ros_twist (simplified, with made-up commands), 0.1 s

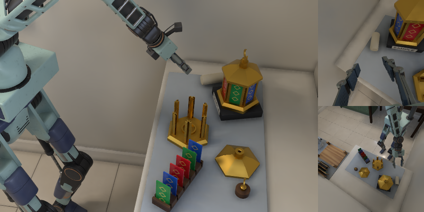R 452 396 147, 31 49 -82, 85 -53 0, 66. Base. Camera 836 -681 1073, -28 65 -71, 92 40 0

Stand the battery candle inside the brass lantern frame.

twist: {linear: {x: 0.075, y: 0.026, z: -0.024}, angular: {x: -0.08, y: 0.05, z: -0.31}}
gripper: {position: 0.066}
cmd_vel: {linear: {x: 0.000, y: 0.000}, angular: {z: 0.00}}
